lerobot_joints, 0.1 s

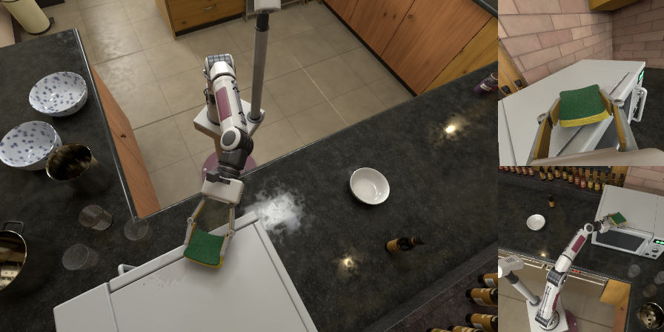R joints -42 26 62 124 -33 59, 676 429 1373, 93 24 -27, 25 -97 0, 82. Camera 715 559 2050, -38 -20 -90, -51 86 3
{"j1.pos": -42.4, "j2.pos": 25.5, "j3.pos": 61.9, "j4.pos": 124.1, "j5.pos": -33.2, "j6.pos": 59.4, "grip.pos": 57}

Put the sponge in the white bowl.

{"j1.pos": -49.2, "j2.pos": 24.2, "j3.pos": 59.2, "j4.pos": 123.6, "j5.pos": -41.3, "j6.pos": 59.6, "grip.pos": 57}
